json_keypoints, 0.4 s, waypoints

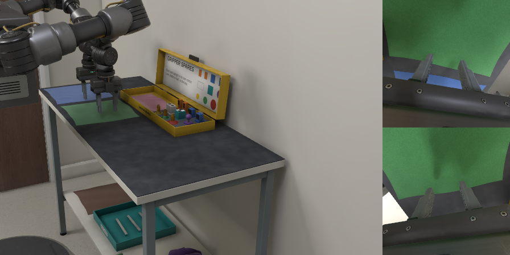R 429 -1 844, 0 -1 -100, 100 -7 0, 50. L 443 193 843, 0 -1 -100, -100 7 0, 50. Base. Camera -215 -1605 1436, 50 78 -36, 85 -53 2
{"right": {"points": [429.5, 0.1, 964.0, 394.4, 1.9, 844.0, 464.2, -3.1, 843.9]}, "left": {"points": [442.6, 193.7, 963.0, 408.0, 195.6, 842.9, 477.7, 190.5, 843.1]}, "base": [0.0, 0.0, 0.000]}

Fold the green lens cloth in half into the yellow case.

{"right": {"points": [427.3, -0.5, 932.2, 392.4, 1.5, 812.2, 462.3, -3.6, 812.2]}, "left": {"points": [442.8, 192.7, 933.6, 408.2, 195.1, 813.6, 477.9, 190.0, 813.7]}}
